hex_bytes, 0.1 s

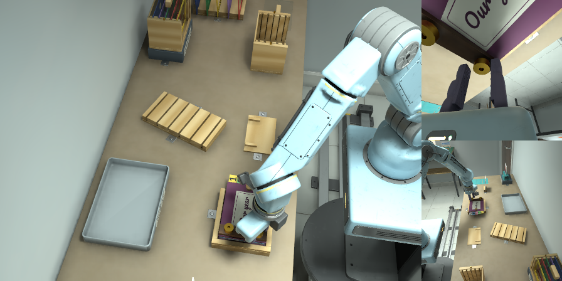R 149 993 536, 0 100 0, 72 0 69, 32. Camera 1859, 2 78 62, 100 -3 0

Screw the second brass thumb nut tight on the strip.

8097FB8017F87F67878F9
